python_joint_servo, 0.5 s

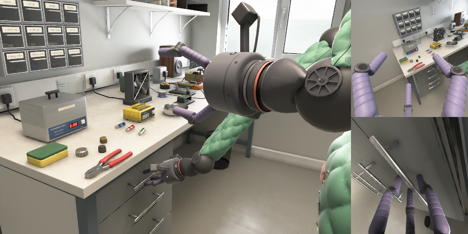R joints -13 71 57 22 38 -36 47, 735 50 23, 86 0 -50, 50 0 86, 38. L joints 56 -8 19 123 92 72 42, 438 391 481, 92 -38 -7, -36 -90 25, 102. Torso joints 179. Camera 229 801 559, 45 -84 -31, -88 -48 2
right.servo_j([-0.223, 1.247, 0.991, 0.389, 0.655, -0.636, 0.827])
right.gripper.move(0.038)
left.servo_j([0.975, -0.135, 0.336, 2.148, 1.600, 1.258, 0.730])
left.gripper.move(0.102)
torso.move(0.179)

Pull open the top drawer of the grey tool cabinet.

right.servo_j([-0.224, 1.249, 0.989, 0.386, 0.653, -0.637, 0.830])
right.gripper.move(0.000)
left.servo_j([0.975, -0.134, 0.336, 2.147, 1.599, 1.258, 0.730])
